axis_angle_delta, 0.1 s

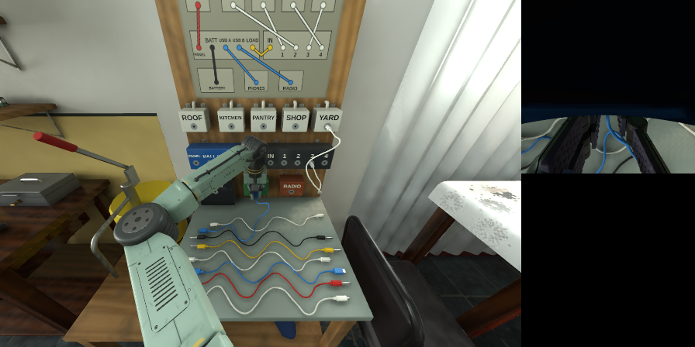R 830 20 101, 23 0 -97, 1 -100 1, 17. Base. Head 0 33. Camera 244 0 578, 84 0 -54, 0 -100 0

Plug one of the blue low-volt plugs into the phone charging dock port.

position: 0.8 0.0 -0.2; rotation: -0.02 -1.00 -0.03 1.1; gripper: 0.0
base: 0.0 0.0 0.0
head: 0.1 0.0
